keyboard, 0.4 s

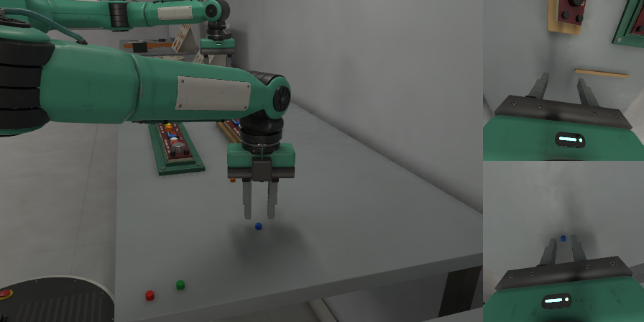R 33 345 623, 0 100 0, 100 0 2, 30. L -80 234 1370, 0 100 1, -98 0 -21, 60. Base. Camera 1179, 0 37 93, 100 0 0

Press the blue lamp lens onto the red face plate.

R> w2
